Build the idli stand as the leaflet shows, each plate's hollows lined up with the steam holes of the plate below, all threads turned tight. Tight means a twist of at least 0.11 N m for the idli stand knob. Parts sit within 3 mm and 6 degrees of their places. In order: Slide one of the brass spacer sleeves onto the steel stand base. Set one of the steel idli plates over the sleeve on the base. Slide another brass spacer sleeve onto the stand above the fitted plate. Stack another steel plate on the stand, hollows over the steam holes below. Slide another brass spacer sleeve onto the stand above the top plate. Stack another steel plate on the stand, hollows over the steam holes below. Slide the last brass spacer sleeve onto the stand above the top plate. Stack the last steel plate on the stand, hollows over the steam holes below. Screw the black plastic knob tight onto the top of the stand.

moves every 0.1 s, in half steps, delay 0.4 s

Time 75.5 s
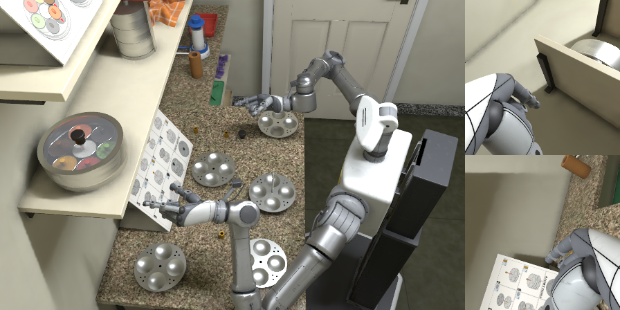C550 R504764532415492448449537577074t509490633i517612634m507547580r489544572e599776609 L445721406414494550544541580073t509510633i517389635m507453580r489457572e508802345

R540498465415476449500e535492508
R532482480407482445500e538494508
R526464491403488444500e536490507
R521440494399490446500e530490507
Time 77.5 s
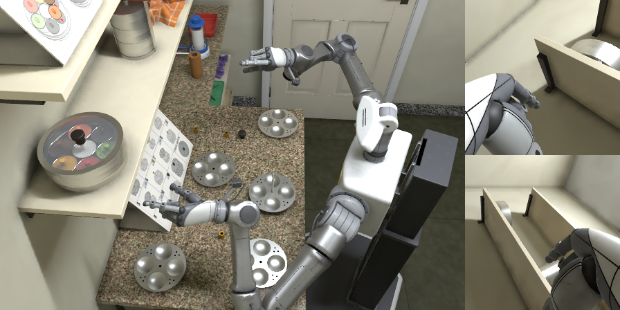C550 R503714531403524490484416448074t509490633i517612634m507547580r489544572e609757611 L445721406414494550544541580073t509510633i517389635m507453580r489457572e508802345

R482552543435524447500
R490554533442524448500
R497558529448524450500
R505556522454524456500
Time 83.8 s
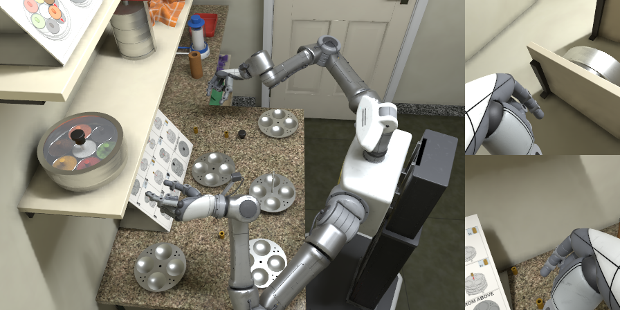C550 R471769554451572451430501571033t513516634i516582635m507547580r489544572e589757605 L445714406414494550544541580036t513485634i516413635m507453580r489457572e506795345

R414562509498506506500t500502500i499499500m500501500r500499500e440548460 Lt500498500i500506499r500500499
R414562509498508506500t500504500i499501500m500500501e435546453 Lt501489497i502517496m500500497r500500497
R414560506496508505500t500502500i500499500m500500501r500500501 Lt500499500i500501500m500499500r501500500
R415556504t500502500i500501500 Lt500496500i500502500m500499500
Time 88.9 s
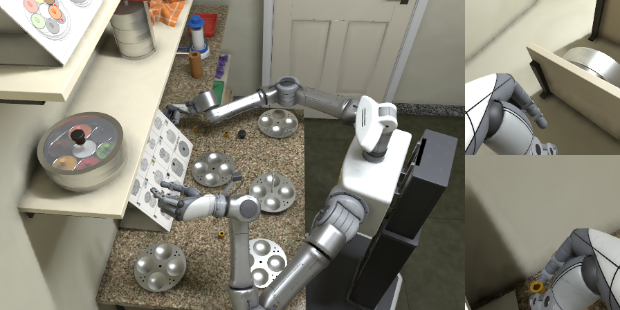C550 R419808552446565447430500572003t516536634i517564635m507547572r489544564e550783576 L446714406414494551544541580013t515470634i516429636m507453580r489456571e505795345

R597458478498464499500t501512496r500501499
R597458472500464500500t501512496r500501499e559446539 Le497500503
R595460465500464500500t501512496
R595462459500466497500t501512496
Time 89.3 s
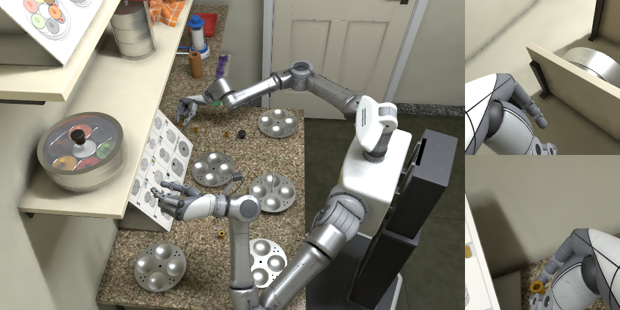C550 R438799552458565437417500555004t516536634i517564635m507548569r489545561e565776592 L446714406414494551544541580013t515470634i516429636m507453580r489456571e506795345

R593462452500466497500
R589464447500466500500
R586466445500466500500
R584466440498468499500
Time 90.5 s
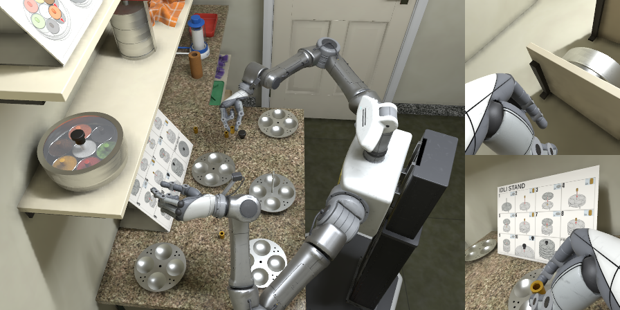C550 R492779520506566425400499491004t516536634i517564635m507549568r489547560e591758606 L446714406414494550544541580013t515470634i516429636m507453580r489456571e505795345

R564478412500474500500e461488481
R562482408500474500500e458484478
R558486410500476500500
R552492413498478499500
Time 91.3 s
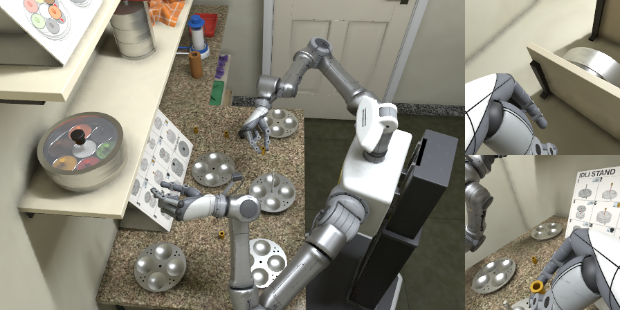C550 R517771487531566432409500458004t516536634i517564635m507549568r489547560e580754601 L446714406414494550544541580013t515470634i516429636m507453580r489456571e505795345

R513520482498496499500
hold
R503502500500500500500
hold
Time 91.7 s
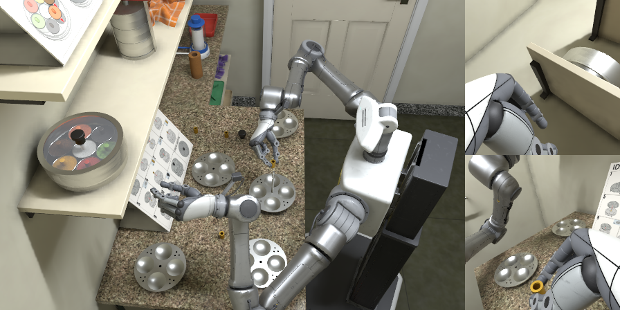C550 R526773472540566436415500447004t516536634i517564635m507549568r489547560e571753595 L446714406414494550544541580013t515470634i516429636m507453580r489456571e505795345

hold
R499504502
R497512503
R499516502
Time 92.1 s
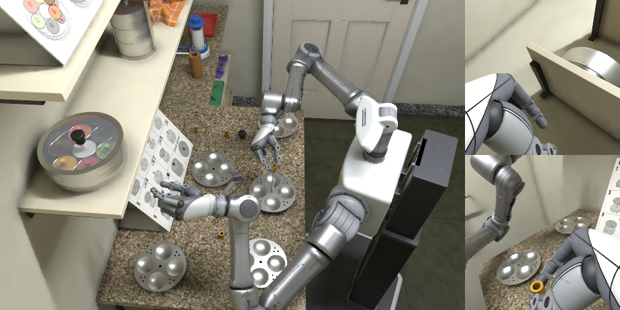C550 R527775470541566436416500446004t516536634i517564635m507549568r489547560e570755594 L446714406414494550544541580013t515470634i516429636m507453580r489456571e505795345

R502516501
R503524500e499510502
R503538503e500518503
R503554503e500532506
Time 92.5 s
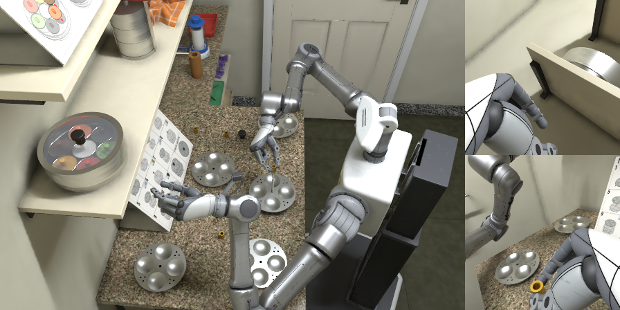C550 R526776471541566436416500446004t516536634i517564635m507549568r489547560e569755594 L446714406414494550544541580013t515470634i516429636m507453580r489456571e505795345

R502568501e497540503
R503574500
R503578500
R503574500
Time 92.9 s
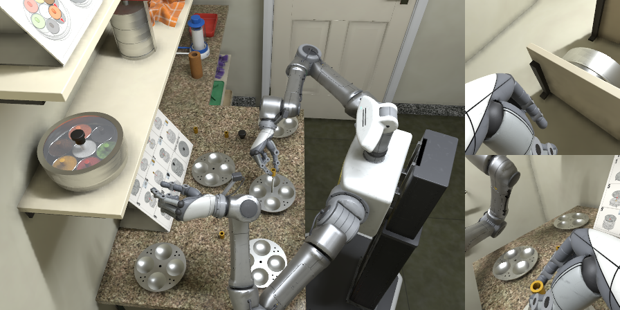C550 R526783471541566436416500446004t516536634i517564635m507549568r489547560e569758595 L446714406414494550544541580013t515470634i516429636m507453580r489456571e505795345

R503566500
R504550501
R504536501
R503520500
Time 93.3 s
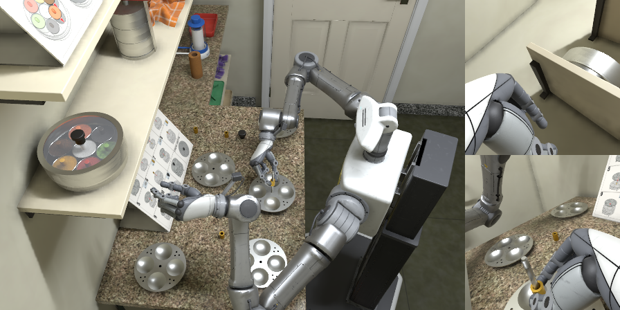C550 R526799471541565436416500446004t516536634i517564635m507549568r489547560e569767595 L446714406414494550544541580013t515470634i516429636m507453580r489456571e505795345

hold
hold
hold
Rt501506498i501494498 Lt501495500i500504500
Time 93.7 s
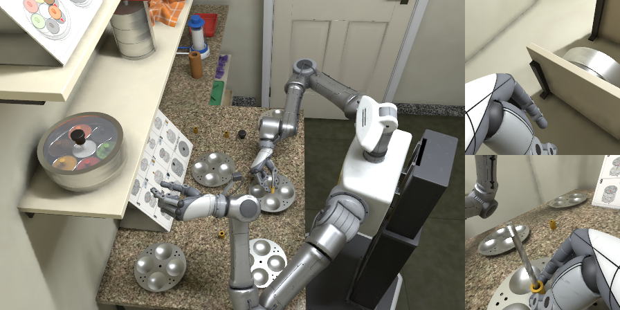C550 R526809471541566436416500446004t516536634i517564635m507549568r489547560e569776595 L446714406414494550544541580013t515470634i516429636m507453580r489456571e505795345

Rt500501500i500499500 Lt501494499i501505499
Rt500499500i500501500 Lt501485496i502514496m500500497r500500497
Lt500499500i500501500m499500500r500501500
Rt500499500i500501500 Lt500494499i500506499m500500499r500500499
Rt500499500 Lt499506502i499494502m500500502r500500502
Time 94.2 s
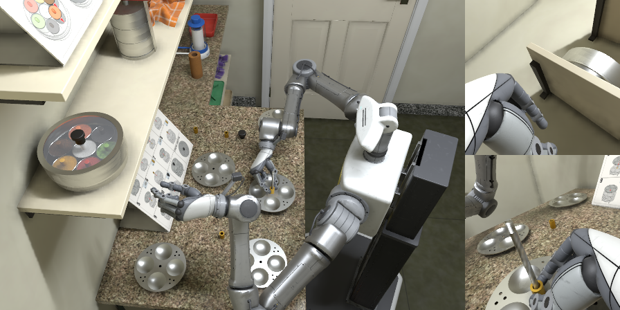C550 R526809471541566436416500446004t516536634i518564635m507549568r489547560e569777595 L446714406414494550544541580012t515469634i516430636m507453580r489456571e505795345

Rt499496500i499504500 Li499497501
Rt500497500i500503500 Lm500500501r500500501
Ri500503500m500500502r500499503
Ri500502500m500500504r500498506
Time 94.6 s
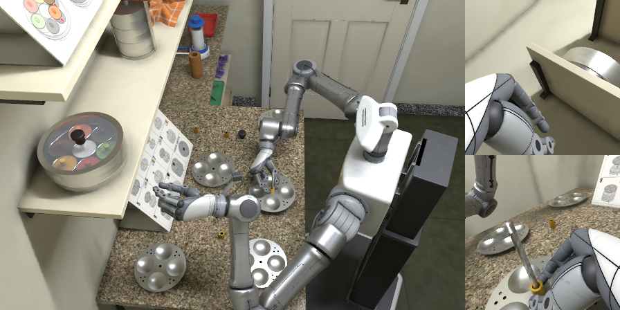C550 R526809471541566436416500446007t516534634i517566636m507549568r489547560e569777595 L446714406414494550544541580000t517460633i517438634m507453579r489457570e505795345

R500496503t500499500i499501500m500499504r500498508 L504488501
R497492510i499501500m500499508r500498507 L504468498
R485488521500502500500m500500505r500499505 L505448497501498496500e490444494
R470484532503506500500m500501504 L506436492503496490500
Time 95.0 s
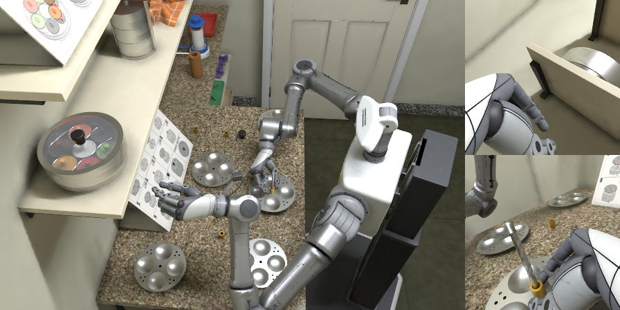C550 R526809471541566436416500446012t515531634i517570636m507548569r489546562e569777595 L446714406414494550544541580005t516465634i517434635m507453580r489457572e505795345

R453484544504512498500m500500502 L510442488504492483500
R439484553507518498500m499500502r500500501 L511460483505490473500
R433488558508520496500m499500502 L512482486506490468500
R434490557510520495500m500500502e503470503 L515500489507490464500e505426497
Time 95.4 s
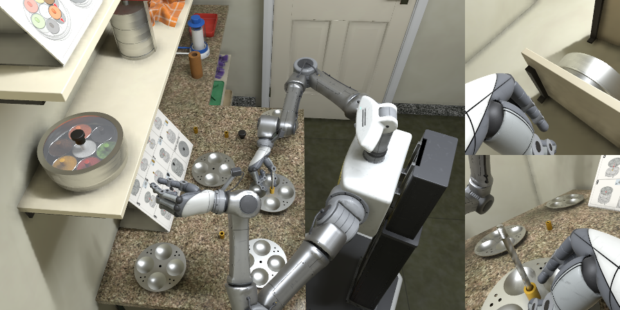C550 R523808473540566436415500447013t515531634i516571636m507548576r489543570e570775596 L446707405413495550544539581005t516465634i517434635m507453580r489457572e504789345

R440494552508522494500 L514518496507490464500e512434492
R444494547508522494500 L514526499505490463500e520432488
R450496544508522494500 L515534504505492463500e530432483
R454496542510522495500 L515540507507494461500e534436482
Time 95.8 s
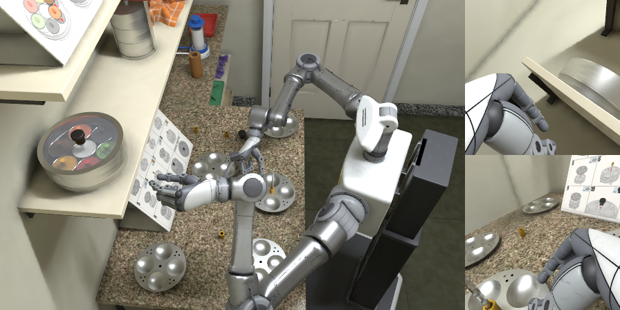C550 R510805484534568435409505458013t515531634i516571636m506548579r489543571e572770597 L447701402411510544545527585005t516465634i517434635m507453580r489457572e502772345

R458496538508522494500 L514544512507496461500e535440483
R462496536508522494500 L513548516507498461500e536442486
R466498534508522494500 L513552519507498461500e529450490
R467496533508522494500 L515556523509500461500e516462500
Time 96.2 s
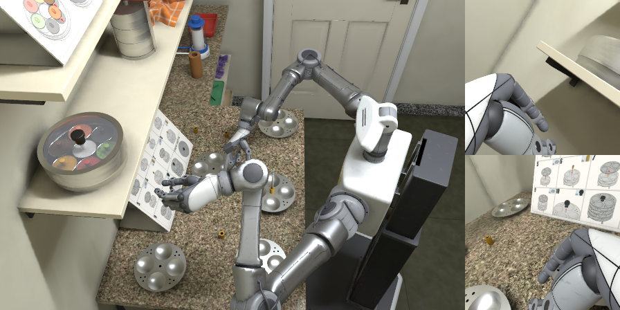C550 R499805493528569434405511471013t515531634i516571636m507547580r489543571e572765597 L449707402413529540545513588005t516465634i517434635m507453580r489457572e507758342

R471498531506522492500 L514558527509502461500e497480510
R474498528506522492500 L513560532508504462500e487488515
R479496524505522491500 L512562536508504462500e483492517
R482496524505522491500 L512564539508504462500e480496517
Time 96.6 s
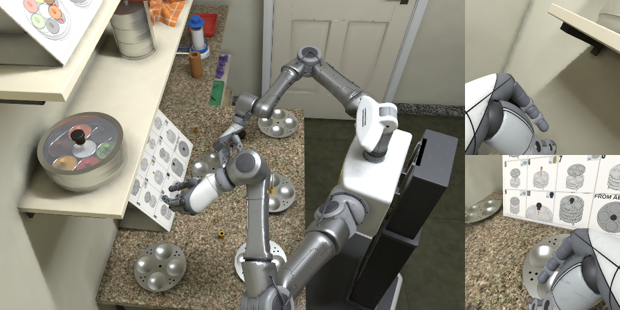C550 R489804501521572434402518489013t515531634i516571636m507547580r489543571e572761597 L452720406424551540543494590005t516465634i517434635m507453580r489457572e514746339

R486496522504522493500 L514566543509506461500e481496516
R489496519504522493500 L512568547509508461500e488488514
R491496516505522491500 L514570551510510464500e491488511
R494496516505522491500 L514572554511512465500e480502517
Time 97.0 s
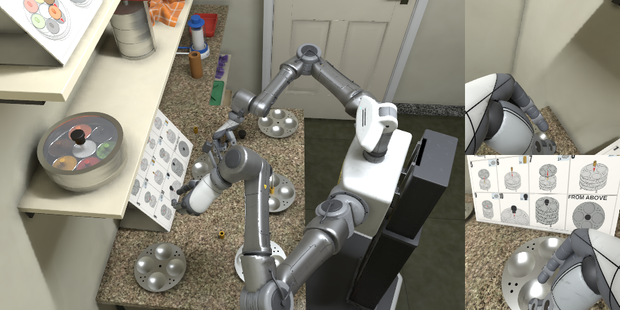C550 R483804507515573434403525505013t515531634i516571636m507547580r489543571e571758596 L454734412440566545541477588005t516465634i517434635m507453580r489457572e513743341

R498496514502520491500 L513576558511512465500e468516523
R502496513502520491500 L511578564511512465500e461522527
R505496510503520490500 L511578567513514466500
R509496508503520490500 L514578570511514468500
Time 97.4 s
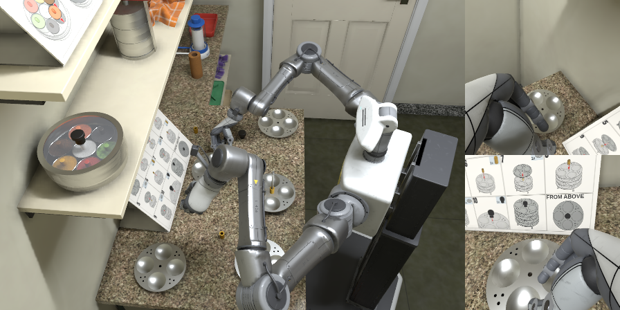C550 R480804511509574434407530521013t515531634i516571636m507547580r489543571e570755595 L457750423462576552537461584005t516465634i517434635m507453580r489457572e511740343

R513496506501520490500 L513578571512514471500
R516496506499518492500 L513576574512516471500
R517498504499518492500 L512574576512516473500
R520498501501516493500 L514574577512514476500
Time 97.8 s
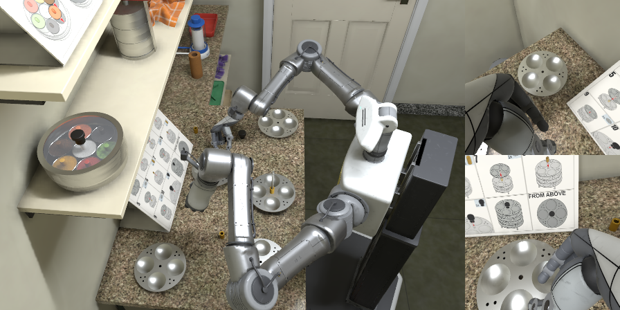C550 R480804513505575434413536535013t515531634i516571636m507547580r489543571e570752594 L460766436487578561533445577005t516465634i517434635m507453580r489457572e505744348

R523500498501516493500 L514574577511514478500
R524500497499514492500 L514572577512514479500
R524502497499514492500 L512568573511514481500
R522504495500510494500 L510560566510512485500
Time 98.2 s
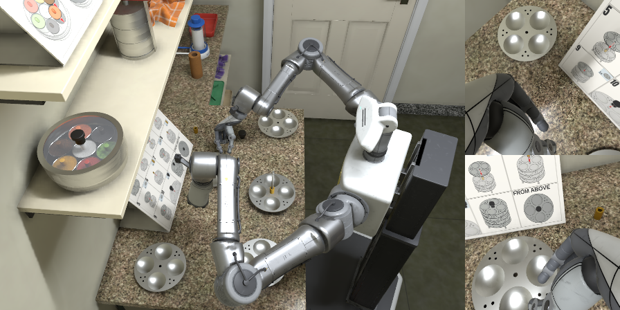C550 R483803514501575434421541546013t515531634i516571636m507547580r489543571e571750595 L463782452509573567528433569005t516465634i517434635m507453580r489457572e496752355

R519506496500508497500 L509552555506508490500
R517510496500506497500 L508542543505506494500
R513508498 L507530529
L505514512
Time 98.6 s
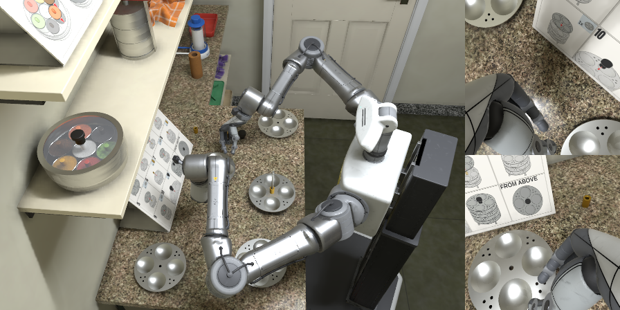C550 R487804513498575434429545554013t515531634i516571636m507547580r489543571e572749595 L466797468527565571523424561005t516465634i517434635m507453580r489457572e487763365

hold
hold
hold
hold
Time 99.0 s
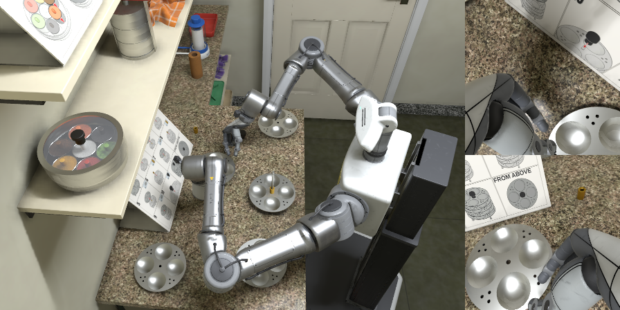C550 R489806513497575434432547556013t515531634i516571636m507547580r489543571e572749595 L468805476532562572522422558005t516465634i517434635m507453580r489457572e484770371

R502512501 L500502500
R503524500 L500506500
R503534500 L500508500
R503534500 L502506501
R503528500
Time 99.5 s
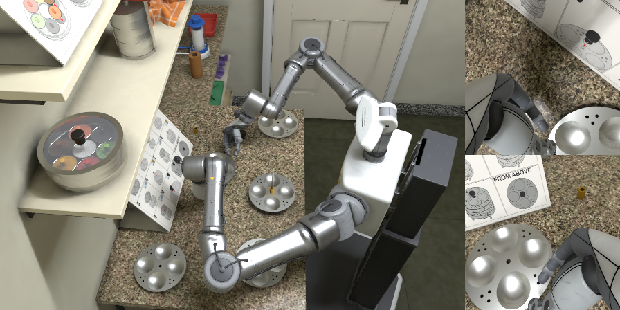C550 R489806513497575434431547556013t515531634i516571636m507547580r489543571e573749595 L468805476532562572522422558005t516465634i517434635m507453580r489457572e484770371

R503520500
L503500505
R501504498 L504506511
Ri499503501 L503512521
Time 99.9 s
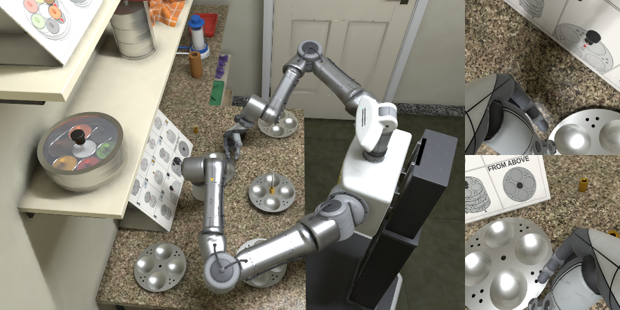C550 R489813513497575434431547556012t515531634i517570635m507547580r489543571e572754596 L467807476532562572522421558005t516465634i517434635m507453580r489457572e484771371

Ri499504501 L504518529
Ri499505501 L504518532
L507516529
Ri499506501 L506508518
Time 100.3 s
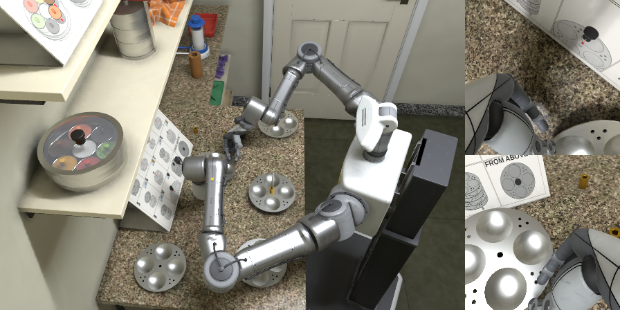C550 R489814513496575434431546556011t515531634i517568635m507547580r489543571e571756596 L468808477532562572522421558005t516465634i517434635m507453580r489457572e483772372

Ri498507501 L502502507
hold
Ri498508501
Lt500498500i500502500
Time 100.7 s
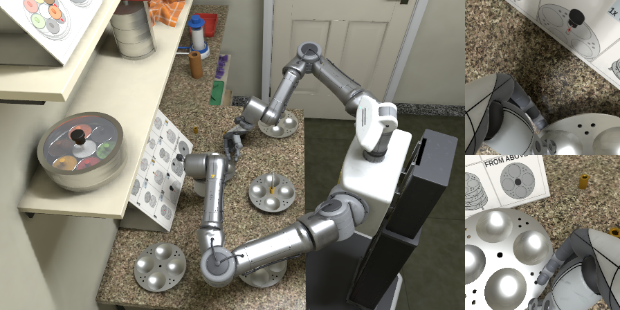C550 R489814513496575434431546556011t515531634i517568635m507547580r489543571e571756596 L468812483532562572522422558005t516465634i517434635m507453580r489457572e481775378

Lt501495500i501505500
Ri498508502 Lt501495500
Ri498509502 Lt501495500i501505500
Lt501495500i501505500
Lt501496500i500505500
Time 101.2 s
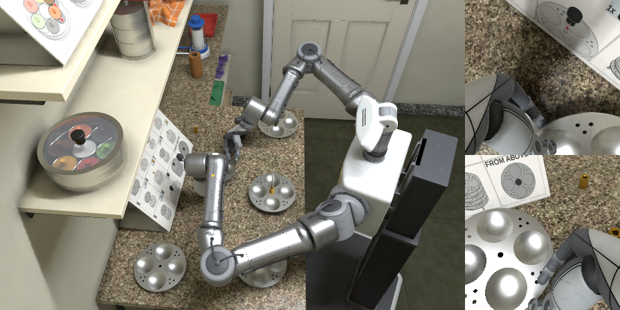C550 R489814513496575434431546556012t515531634i516569635m507547580r489543571e571756596 L468812484532562572522422558005t516465634i517435636m507453580r489457572e481775378

R503500500i498510501 Lt500497499i500503499
R503480500e501484498 Lt501486494i502514494m500500498r500500498
R505460504e505468497 Lt503474488i505525487m500500496r500500497
R520446517i500503501e526462509 L503498500t504468484i507530483r500500497
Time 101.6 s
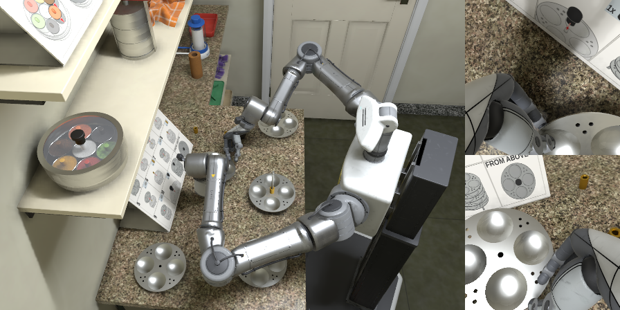C550 R489814513496575434431546556012t515531634i516569635m507547580r489543571e571756596 L468812484532562572522422558000t517460634i518440636m507453580r489457572e481775378

R538446532i501495500e547466522 L504496498501500498500t503470485i506529483m500500497r500500497
R549450541i501493499e559468526 L506488500505500497500t503469485i506530483m500500497r500500497
R547460540 L503482500510500498500t503469485m500500497r500500497
R531474526i500497499 L501476498514500496500t503469485m500500497r500500497
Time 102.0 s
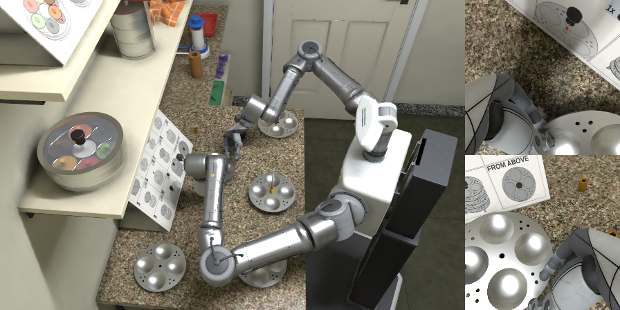C550 R489811513497575434431547556016t515531634i515578636m507548580r489543571e572752596 L468812484532562572522422558000t517457634i518443635m507453578r489457570e481775378

L500472497518500494500t503469485m500500497r500499497
L500470497519500493500t503469485m500500497r500499497
L500470497519500493500t503469485m500500497r500499497
L503474497516500493500t503469485m500500497r500499498
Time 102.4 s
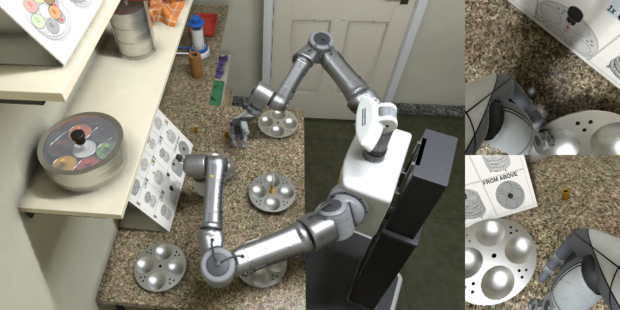C550 R498801520496575434431546556014t515530634i516572636m507547580r489543571e583746600 L468811484533559574521419555000t517457634i518444635m507453574r489457566e481775377

L501480498512500495500t503469485m500499498
L501488498t503469485m500499498r500498499
L503494500503502500500t503469485
Lt503469485
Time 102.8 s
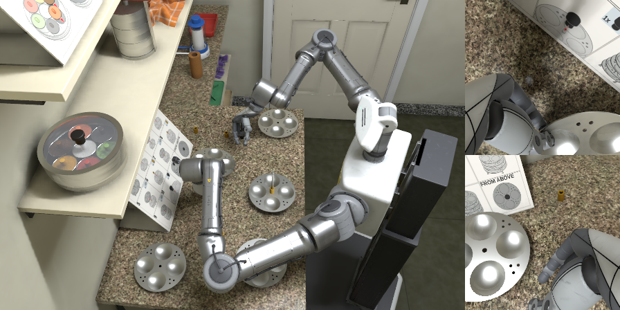C550 R499800521497575434432547556013t515530634i516572635m507547580r489543571e585745601 L468805484535549580518413546000t517457634i518444635m507453571r489456563e483775372

Lt503469484
R504498501 Lt503469485
R508500509 L503496500503498500500t503469485
R513502519 L504490498t503469485
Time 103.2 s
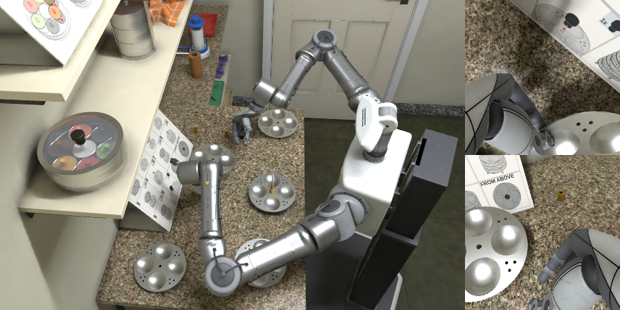C550 R499800521497575434432547556013t515530634i516572635m507547580r489543571e585745601 L468802483537543583515410540000t517457634i518444635m507452568r489454560e484775371

R513502519 L511474493503508497500t503469484
R508502512 L520460488502518494500t503469484
R505500507 L528450482504528493500t503469485
R503500505 L538446477504532493500t503469485
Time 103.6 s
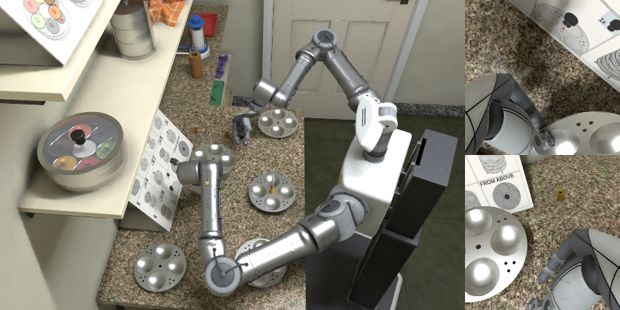C550 R499800522497575434431547556013t515530634i516572635m507547580r489543571e586745601 L468802484537542583515409539000t517457634i518444635m507452568r489453560e484775370

L550438472504536493500t503469485
L561434465504538493500t503469485
L569432462504540493500t503469484
L576434460502540491500t503469484
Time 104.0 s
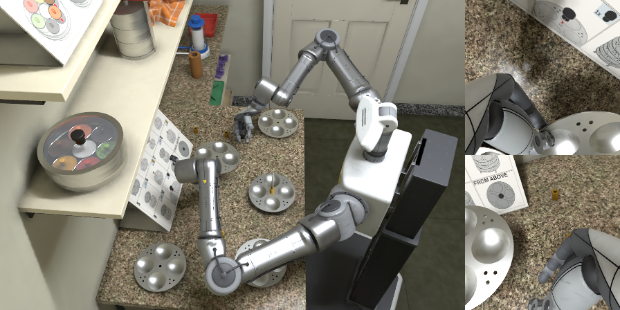C550 R501801525497575434431547556013t515530634i516572635m507547580r489543571e589745603 L472795481546539579516408536000t517457634i518444635m507452568r489453560e484773370

L580438458502538491500t503469485
L583446458502536491500t503469485
L584460456502534491500t503469485
L582478459501532493500t503469484
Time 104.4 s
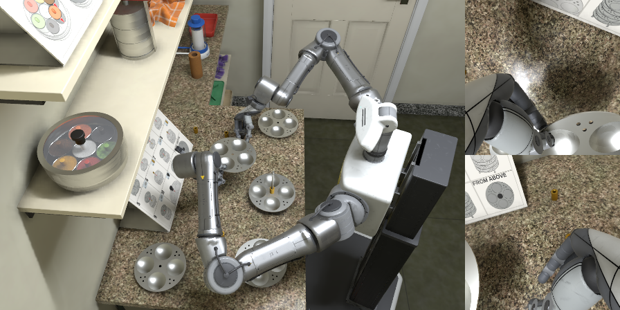C550 R501801525497575434431547556013t515530634i516572635m507547580r489543571e589745603 L482784475564536568519407531000t517457634i518444635m507452568r489453560e485768369

L567506465500524494500t503469484
L550530474501518496500t503469485
L530542486t503469485
L514540493t503469485
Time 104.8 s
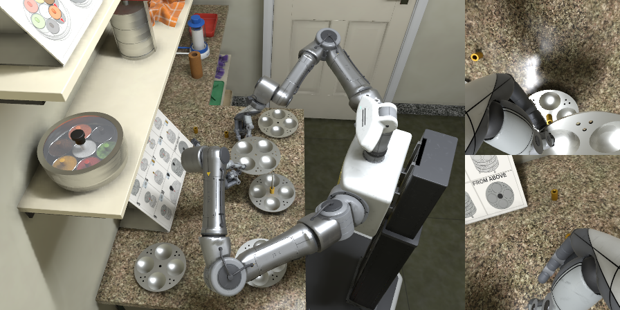C550 R501801525497575434431547556013t515530634i516572635m507547580r489543571e589745603 L501771464583531547522405523000t517457634i518444635m507452568r489453560e487763366

L505524497498502499500t503469484
L503508500t503469484
Lt503469484
Lt503469485
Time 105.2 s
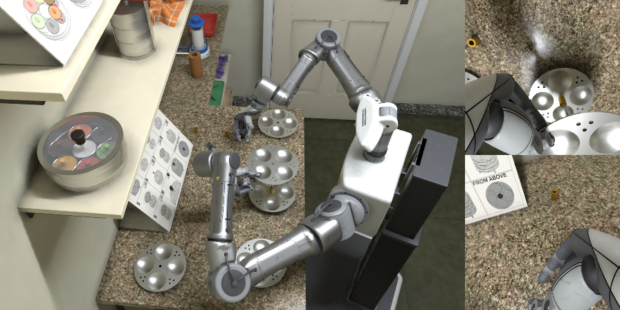C550 R501801525497575434431547556013t515530634i516572635m507547580r489543571e589746603 L512775458589528537522405520000t517457634i518444635m507452568r489453560e489764362

L503500500t503469485
L502506501503504500500t503469485
L500514503504506498500t503469484
L500518503t503469484
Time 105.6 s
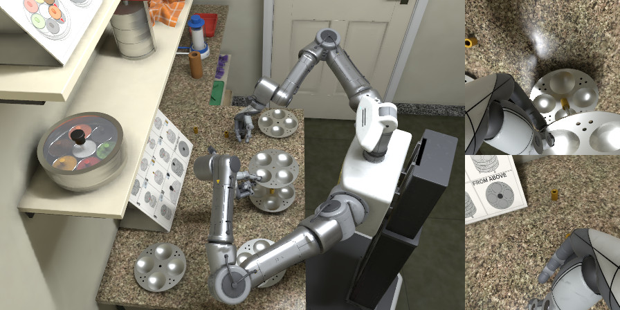C550 R501801525497575434432547556013t515530634i516572635m507547580r489543571e589745603 L512779458589528536522405521000t517457634i518444635m507452568r489453560e489766362

L502518501t503469484
L503514500t503469485
L503510500500500500500t503469485
L503510500t503469485
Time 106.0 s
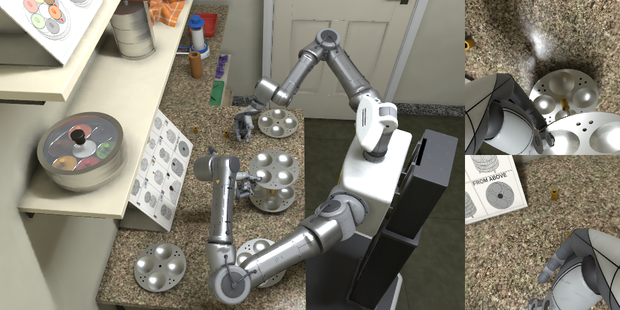C550 R501801525497575434431547556013t515530634i516572635m507547580r489543571e589745603 L512780458590527534522404519000t517457634i518444635m507452568r489453560e489767362

L503510500t503469484
Lt503469485
Lt503469485
Lt503469484
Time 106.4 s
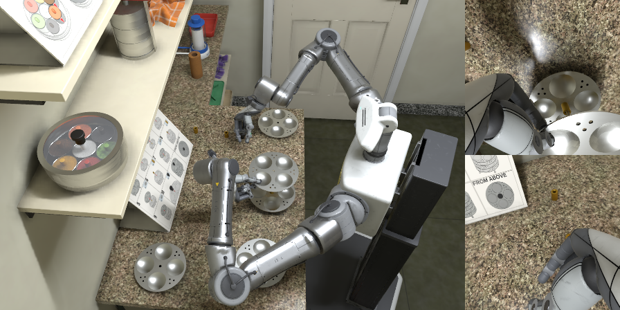C550 R501801525497575434431547556013t515530634i516572635m507547580r489543571e589745603 L512784458590527534521404519000t517457634i518444635m507452568r489453560e489769362

Lt503469484
L502500501t503469484
L502512501t503469485
L503526500t503469485
L503540500t503469485
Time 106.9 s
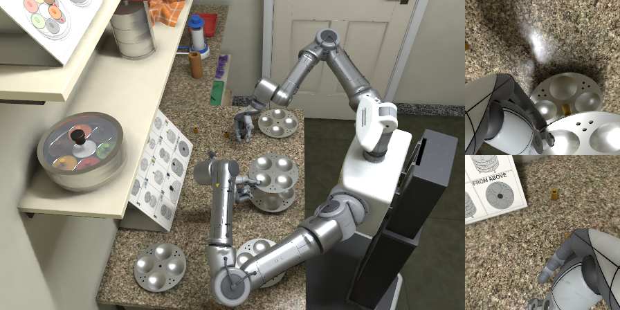C550 R501801525497575434432547556013t515530634i516572635m507547580r489543571e589745603 L512786458590527533521404519000t517457634i518444635m507452568r489453560e489769361

L503550500t503469485
L503558500t503469484e503540500
L503560500t503469484
L503554500500500500500t503469484
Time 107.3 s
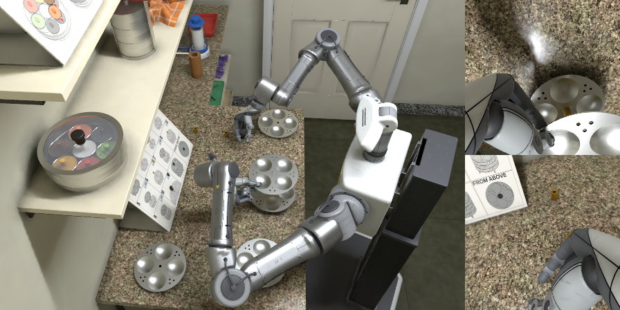C550 R501801525497575434432547556013t515530634i516572635m507547580r489543571e589745603 L512790458590527533521404519000t517457634i518444635m507452568r489453560e489771361

R503498500 L503546500t503469485
L503536500t503469485
L503526500t503469485
L503512500t503469484
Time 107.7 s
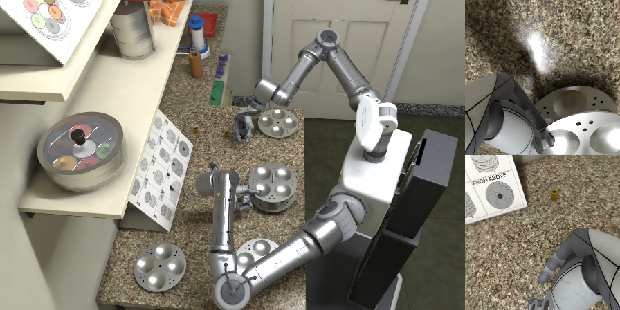C550 R501801525497575434432547556013t515530634i516572635m507547580r489543571e589746603 L512802458591526533521404519000t517457634i518444635m507452568r489453560e490778360

Lt503469484
Lt503469484
Lt503469485
Lt501476490i504523489
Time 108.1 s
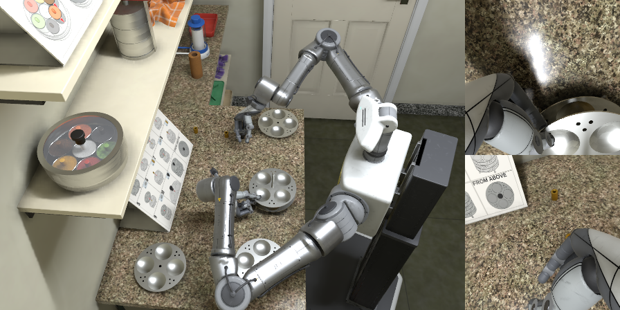C550 R501801525497575434432547556013t515530634i516572635m507547580r489543571e589746603 L512809458591526533521404519000t517457634i518444635m507452568r489453560e491782359

Lt500492497i501508497
Lt500501500i500499500
hold
Li500499500
Lt500500499i500499500
L502500501t500502500i500497500
